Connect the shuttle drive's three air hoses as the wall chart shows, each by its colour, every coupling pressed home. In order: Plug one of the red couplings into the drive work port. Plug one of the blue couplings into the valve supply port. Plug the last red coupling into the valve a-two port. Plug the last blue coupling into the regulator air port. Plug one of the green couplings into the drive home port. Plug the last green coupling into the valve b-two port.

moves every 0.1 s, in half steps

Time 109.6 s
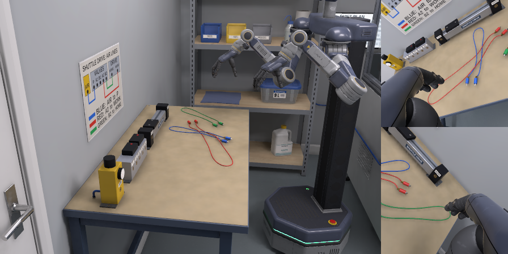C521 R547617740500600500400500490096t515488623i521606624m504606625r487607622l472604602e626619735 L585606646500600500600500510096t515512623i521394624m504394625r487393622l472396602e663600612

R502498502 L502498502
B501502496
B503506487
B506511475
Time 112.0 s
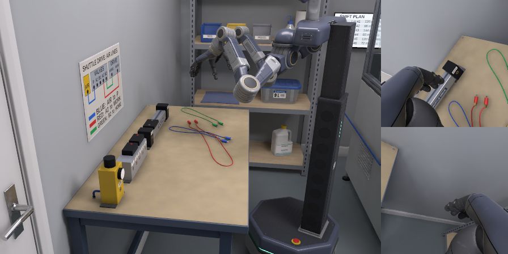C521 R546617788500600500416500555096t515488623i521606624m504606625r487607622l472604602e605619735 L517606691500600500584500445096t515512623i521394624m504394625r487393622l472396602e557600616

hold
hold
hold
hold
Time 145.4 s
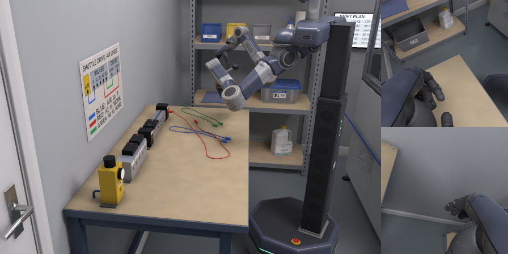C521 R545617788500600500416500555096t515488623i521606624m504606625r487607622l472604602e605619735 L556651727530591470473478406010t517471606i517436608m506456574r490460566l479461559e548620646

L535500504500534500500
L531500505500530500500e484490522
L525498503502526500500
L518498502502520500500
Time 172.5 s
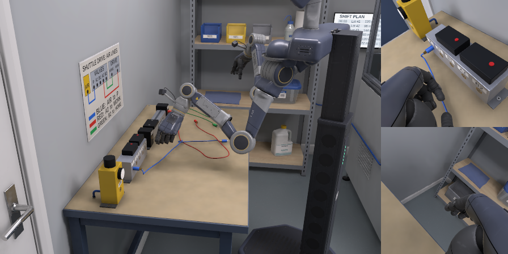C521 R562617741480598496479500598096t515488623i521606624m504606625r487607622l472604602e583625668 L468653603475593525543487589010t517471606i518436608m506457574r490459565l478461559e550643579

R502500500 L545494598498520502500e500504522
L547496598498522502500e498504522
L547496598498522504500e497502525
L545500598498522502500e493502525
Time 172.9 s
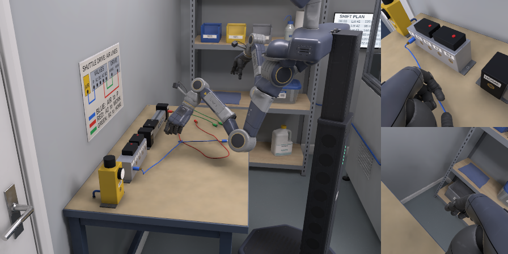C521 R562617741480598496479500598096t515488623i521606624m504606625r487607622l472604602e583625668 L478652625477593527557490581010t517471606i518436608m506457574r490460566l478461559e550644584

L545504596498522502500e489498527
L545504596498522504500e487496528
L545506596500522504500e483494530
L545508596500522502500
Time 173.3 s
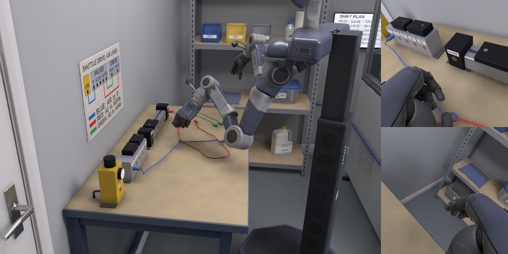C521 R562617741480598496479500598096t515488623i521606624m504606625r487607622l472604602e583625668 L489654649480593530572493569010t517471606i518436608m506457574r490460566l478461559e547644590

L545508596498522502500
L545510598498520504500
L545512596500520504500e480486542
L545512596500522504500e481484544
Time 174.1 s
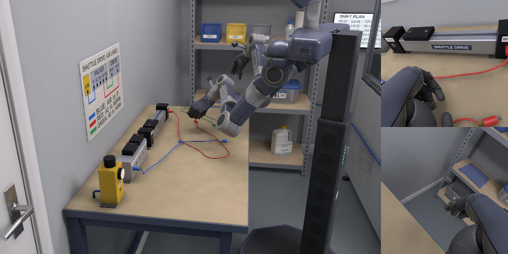C521 R562617741480598496479500598096t515488623i521606624m504606625r487607622l472604602e583625668 L508660692485593534590499543010t517471606i518436608m506457574r490460566l478461559e540637611

L534512569500516502500e497484545
L526508554500512502500
L518504536500510502500
L510502519
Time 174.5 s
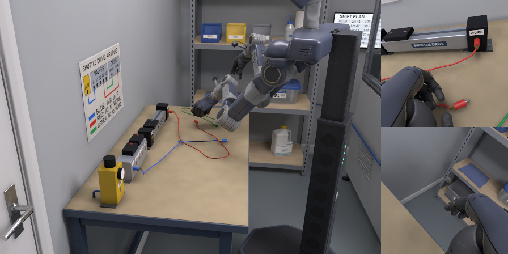C521 R562617741480598496479500598096t515488623i521606624m504606625r487607622l472604602e583625668 L513662703487593534594500535010t517471606i518436608m506457574r490460566l478461559e540635619

hold
hold
hold
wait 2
R504498498
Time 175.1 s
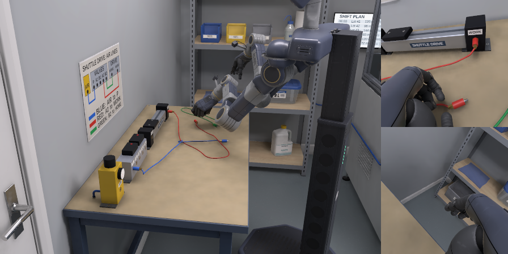C521 R562617741480598496479500598096t515488623i521606624m504606625r487607622l472604602e583625668 L513662704487593535594500535010t517471606i518436608m506457574r490460566l478461559e540635620

hold
L502500496
hold
hold
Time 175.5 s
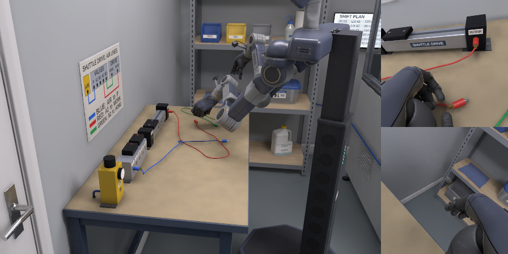C521 R563617741480598496479500598096t515488623i521606624m504606625r487607622l472604602e583625668 L513662703487593535594500535010t517471606i518436608m506457574r490460566l478461559e540635619

L487514505
L475532511
L477538511
L483536508500502500500
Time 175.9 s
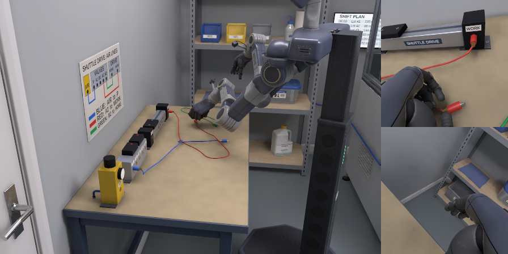C521 R563617741480598496479500598096t515488623i521606624m504606625r487607622l472604602e583625668 L509667705487593534594500535010t517471606i518436608m506457574r490460566l478461559e540635620

L490534503
L498530500
L502516500
hold
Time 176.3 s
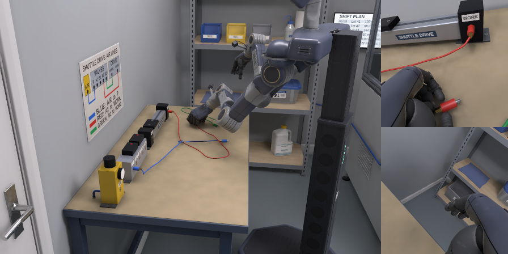C521 R563617741480598496479500598096t515488623i521606624m504606625r487607622l472604602e583625668 L507675706488593534594500534010t517471606i518436608m506457574r490460566l478461559e541636619

L502498498
Lt500496500i500504500
Lt500495500i500505500
Li500505500
Li500505500
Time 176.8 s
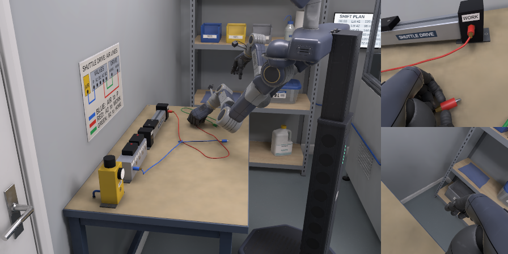C521 R563617741480598496479500598096t515488623i521606624m504606625r487607622l472604602e583625668 L507675706487593534594500534004t517467606i518440608m506457574r490460566l478461559e541636619

Lt500502500i500501500
Lt501492495i502510494m500500499r500500499l501500499
Lt503481488i504518487m500500497r500500497l501500497
Lt504474482i506523482
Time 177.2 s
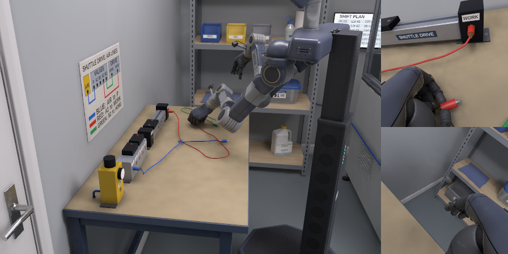C521 R562617741480598496479500598096t515488623i521606624m504606625r487607622l472604602e583625668 L507675706487593535594500534001t518465605i519443607m506457573r490460564l479461558e541636619

Lt503476484i505522483m500500497r500500497l501500497
Lt504474483i506524482m500500497r500500497
Lm500500497l500500498
Li506525481m500500497r500500497l500500498
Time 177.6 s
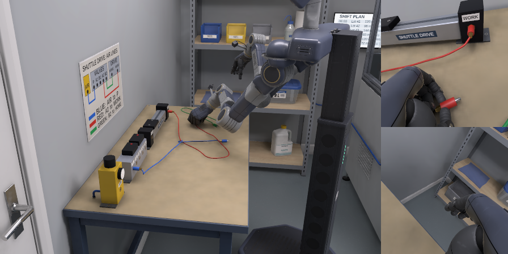C521 R563617741480598496479500598096t515488623i521606624m504606625r487607622l472604602e583625668 L507675706487593534594500534000t518464605i518442607m507457569r490460561l479460555e541636619

hold
L502494498m500500497r500499497l500499498
L502474498500498500500
L499452490500496500500m500500497l500499498e484488502
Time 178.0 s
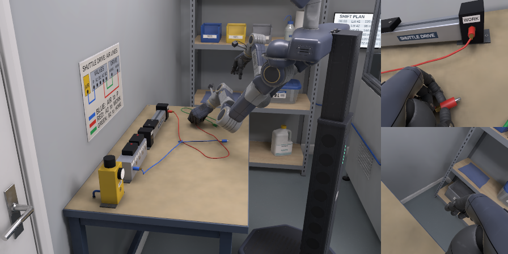C521 R562617741480598496479500598096t515488623i521606624m504606625r487607622l472604602e583625668 L507672706487593534594500535000t518464605i518442607m507456565r490459558l479460552e541635620

L490448463500490500500m500499498r500499499
L479454434498482498500
L475462414498478498500
L474470406500476500500m500499499r499499499l500499500
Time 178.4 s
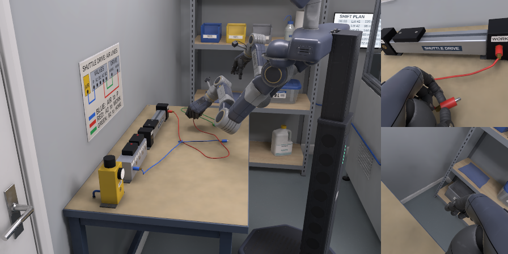C521 R563617741480598496479500598096t515488623i521606624m504606625r487607622l472604602e583625668 L504663696485593533590500544000t518464605i518442607m507456563r490459557l478459551e539636614

L472474406500474500500e501512454
L470474407498474500500
L472476405498474498500
L472478405498474498500
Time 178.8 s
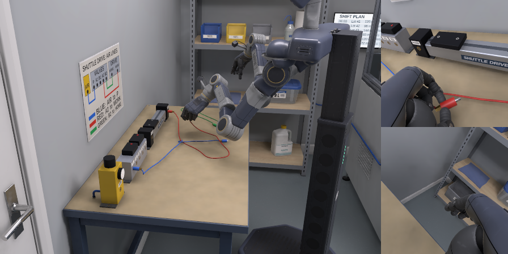C521 R562617741480598496479500598096t515488623i521606624m504606625r487607622l472604602e583625668 L496656672479593528578499562000t518464605i518442607m507455563r490458556l478458551e541639603

L472482405498474500500e506508461
R502498500 L470486405498472500500e506506461
L470492405498472498500e512508464
L472496405498474498500e516508466
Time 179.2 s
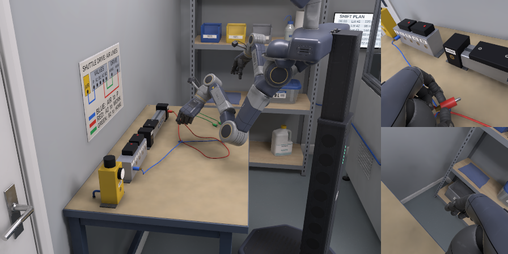C521 R562617741480598496479500598096t515488623i521606624m504606625r487607622l472604602e583625668 L490654653474594523566499575000t518464605i518442607m507455563r490458556l478458551e543642595

L471500403498474500500e518508466
L472504405498474500500
L470508405498474498500
L470512405498474498500
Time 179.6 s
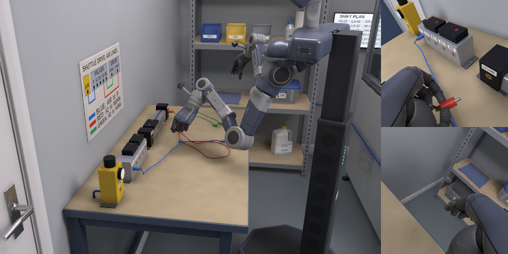C521 R562617741480598496479500598096t515488623i521606624m504606625r487607622l472604602e583625668 L483654631471594517550499587000t518464605i518442607m507455563r490458556l478458551e548644587

L472516406498474500500
L472518406498474500500e514502476
L472518406498474500500e506500477
L472518410500474500500e504498481
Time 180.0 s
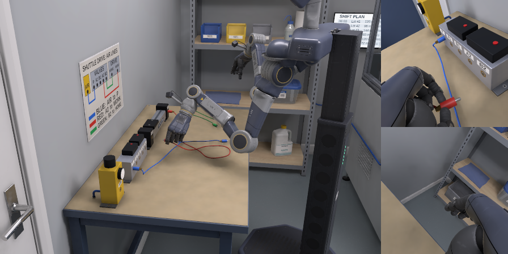C521 R562617741480598496479500598096t515488623i521606624m504606625r487607622l472604602e583625668 L476658609470595510531500595000t518464605i518442607m507455563r490458556l478458551e552645582

L474520422500478500500e498496486
L475520438498482500500
L476520462498488500500
L480520484500494500500
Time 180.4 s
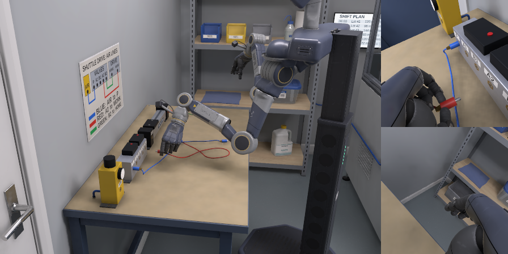C521 R562617741480598496479500598096t515488623i521606624m504606625r487607622l472604602e583625668 L469663593469595505516500599000t518464605i518442607m507455563r490458556l478458551e552644580

L489512495
hold
hold
hold
hold
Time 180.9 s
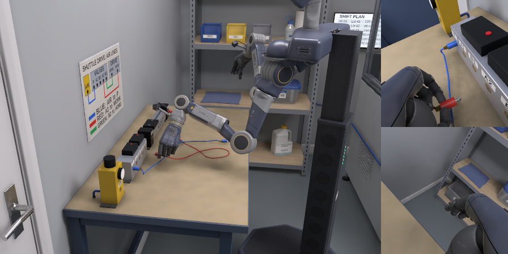C521 R562617741480598496479500598096t515488623i521606624m504606625r487607622l472604602e583625668 L467666592469595505515500599000t518464605i518442607m507455563r490458556l478458551e551644580

hold
L502498502
L504498504
hold
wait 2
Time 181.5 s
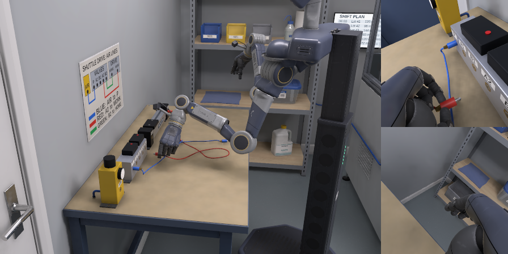C521 R562617741480598496479500598096t515488623i521606624m504606625r487607622l472604602e583625668 L467666592469595505515500599000t518464605i518442607m507455563r490458556l478458551e551644580

L484498504498500498500
L466496506
L464496506500500498500
L471498507500500496500
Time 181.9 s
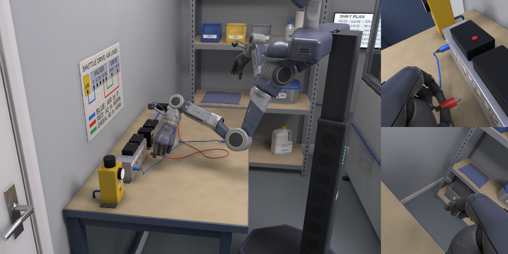C521 R562617741480598496479500598096t515488623i521606624m504606625r487607622l472604602e583625668 L461666593471595504515500599000t518464605i518442607m507455563r490458556l478458551e545641581

L476496505
L482496504t503476483i506525480r500499499
L486498503500498502500
L486498503500494502500
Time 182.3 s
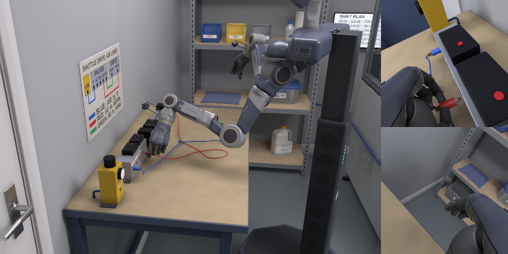C521 R562617741480598496479500598096t515488623i521606624m504606625r487607622l472604602e583625668 L457665594472596504514501599000t518464605i518442607m507455563r490457556l478458551e540638582

L486498503500492500500
L485496506500490500500
L483498506500488502500
L481498506500490502500
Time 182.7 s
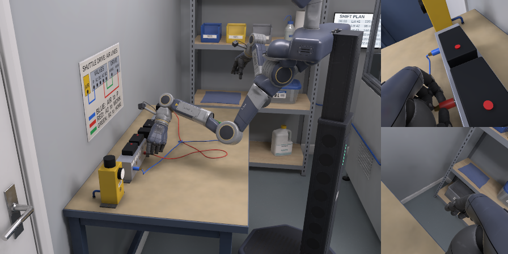C521 R563617741480598496479500598096t515488623i521606624m504606625r487607622l472604602e583625668 L454665595472596501506500600000t515463605i518442607m507455563r490457556l478458551e536636584

L481496506500492502500
L479494506500494500500
L477496507500496500500
L483498506
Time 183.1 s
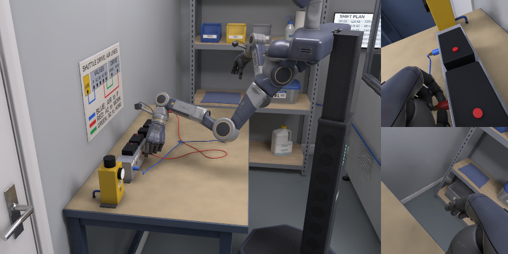C521 R563617741480598496479500598096t515488623i521606624m504606625r487607622l472604602e583625668 L452665595472596499499501600000t513463605i518441607m507455563r490457556l478458551e533634586

L488496503500506502500
L494498503500512502500
L498498502500512502500
L502498502500512502500
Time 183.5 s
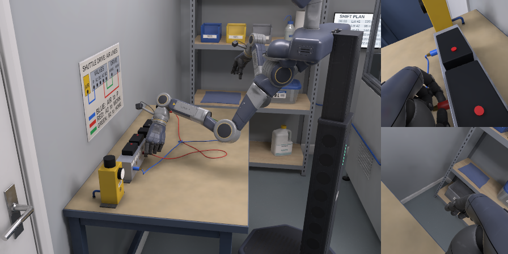C521 R562617741480598496479500598096t515488623i521606624m504606625r487607622l472604602e582625668 L453665595471596501505500600000t513463605i518442607m507455563r490457556l478458551e535635585

hold
L500498502
hold
hold
L502498500500500500500
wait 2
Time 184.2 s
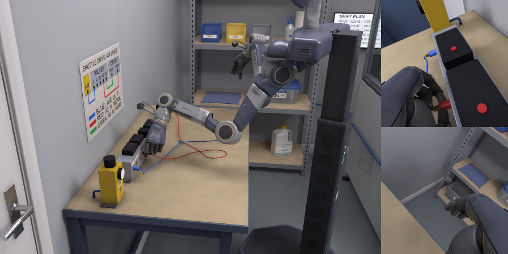C521 R562617741480598496479500598096t515488623i521606624m504606625r487607622l472604602e583625668 L453665595471596502507500600000t515463605i519442607m507455563r490457556l478458551e536636584

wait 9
Lt504480486i504521485
L500498502t502492496i502509496
L500498502500502500500t500501500i499500500
L498498502t500502500i499498500
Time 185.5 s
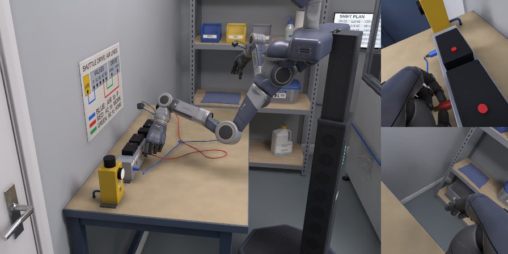C521 R562617741480598496479500598096t515488623i521606624m504606625r487607622l472604602e583625668 L453665595471596502508500600001t514464605i519441608m507455563r490457556l478458551e536636584

Lt500503501i499497500
Lt500504500i500497499
Lt502505501i500496499m500501505r500501502l500500502
Lm500501506r500502506l501502505
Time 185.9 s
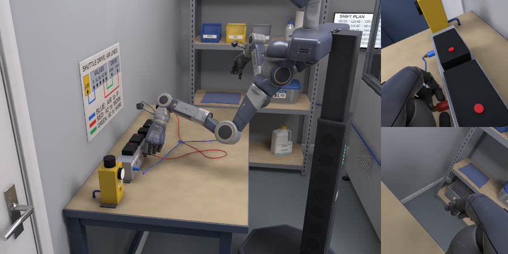C521 R562617741480598496479500598096t515488623i521606624m504606625r487607622l472604602e583625668 L452665595471596502508500600009t515470606i518436607m507456565r490458557l478458552e536636584

Lt502502500i499498500m500500506r500501504l500501503
Lm500500506r500501502l501502505
Lt501500500i500500501m500501505r500502504
Lm500501504
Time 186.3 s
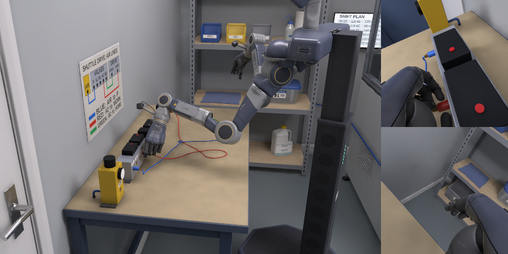C521 R562617741480598496479500598096t515488623i521606624m504606625r487607622l472604602e583625668 L452665595471596502508500600010t517471606i518435608m507456573r490460563l479461558e536636584

L504494502l500500502
L514476500500502500500r500500502
L526458501500506500500
L533464507500516500500r500499501
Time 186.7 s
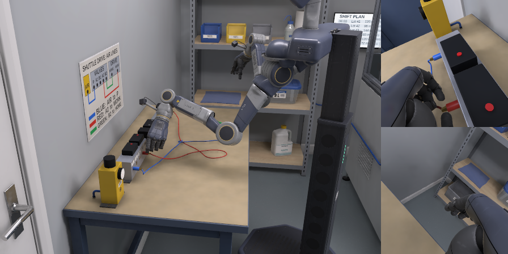C521 R562617741480598496479500598096t515488623i521606624m504606625r487607622l472604602e583625668 L456660595471596503512500599010t517471606i518435608m507457574r490461565l478461559e537636583

L534478512500526500500r500499501
L536488516500532500500
L536490518500536500500
L534490518500536502500
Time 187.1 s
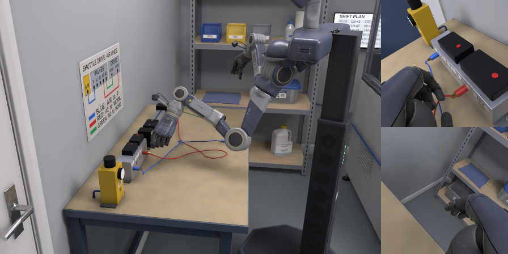C521 R562617741480598496479500598096t515488623i521606624m504606625r487607622l472604602e583625668 L463657599473596511537500593010t517471606i518435608m507457574r490460566l478461559e545641580

L534490518502536502500e543518485
L536492516502536500500e541516486
L534492516500536500500
L534492518500536500500
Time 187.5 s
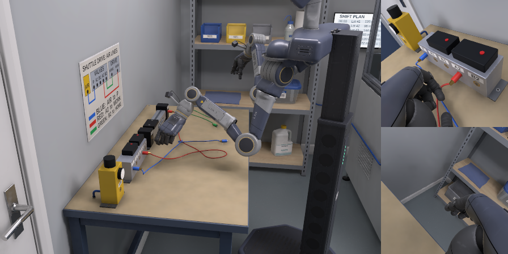C521 R562617741480598496479500598096t515488623i521606624m504606625r487607622l472604602e582625668 L470655604476595518561500579010t517471606i518435608m507457574r490460566l478461559e555645578

L534490518502536500500
L534490518502536502500
L534492518500536502500
L534494518500536500500
